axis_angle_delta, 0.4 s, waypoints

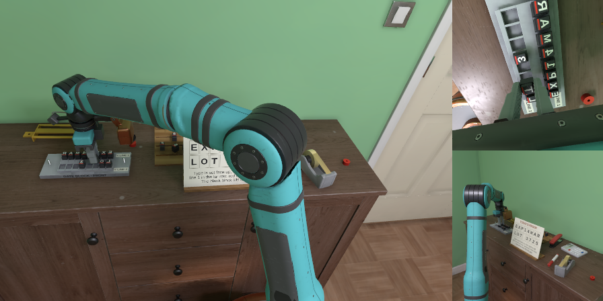R 500 597 62, 4 -4 -100, 99 10 4, 21. Camera -249 284 745, 76 -9 -64, -4 -99 9

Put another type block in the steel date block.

position: 0.0 0.1 -1.2; gripper: 0.0
